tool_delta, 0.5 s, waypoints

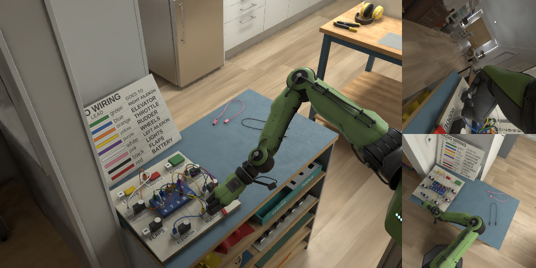R 2 974 742, -50 87 4, -59 -31 -74, 9, tips 18 30 106, 18 64 108, 7 44 74, -10 40 66. Base. Camera 1941, -3 66 75, 100 4 0

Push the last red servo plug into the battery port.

R488457509524487529500t500500501i500500500m499500500r500500500
